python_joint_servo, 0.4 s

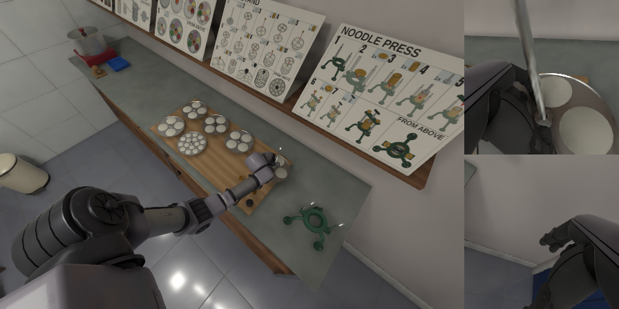R joints 21 3 116 -7 -100 0, 523 -318 283, 0 -13 -99, 99 -11 1, 96, tips 15 -12 123, 26 105 124, 5 106 125, -16 106 122, -40 102 103. L joints 19 4 66 -7 -46 59, 624 315 42, 28 -36 -89, -69 -72 7, 14, tips 16 -26 108, 23 -66 108, 5 -43 71, -11 -40 62, -27 -38 56. Torso joints 550. Base. Head 56 57. Camera 199 58 850, 30 46 -84, 83 -55 0
right.servo_j([0.370, 0.049, 2.026, -0.125, -1.746, 0.008])
right.gripper.move(0.096)
right.move_thumb(0.015, -0.012, 0.123)
right.move_index(0.026, 0.105, 0.124)
right.move_middle(0.005, 0.106, 0.125)
right.move_ring(-0.016, 0.106, 0.122)
right.move_little(-0.040, 0.102, 0.103)
left.servo_j([0.339, 0.068, 1.155, -0.120, -0.796, 1.034])
left.gripper.move(0.014)
left.move_thumb(0.016, -0.026, 0.108)
left.move_index(0.023, -0.066, 0.108)
left.move_middle(0.005, -0.043, 0.071)
left.move_ring(-0.011, -0.040, 0.062)
left.move_little(-0.027, -0.038, 0.056)
torso.move(0.550)
base.move(0.000, 0.000, 0.000)
head.move(0.984, 0.992)

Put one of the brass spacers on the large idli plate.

left.servo_j([0.315, 0.089, 1.226, -0.090, -0.841, 1.019])
left.gripper.move(0.019)
left.move_thumb(0.015, -0.023, 0.109)
left.move_index(0.023, -0.069, 0.110)
left.move_middle(0.005, -0.043, 0.075)
left.move_ring(-0.011, -0.040, 0.066)
left.move_little(-0.027, -0.038, 0.059)
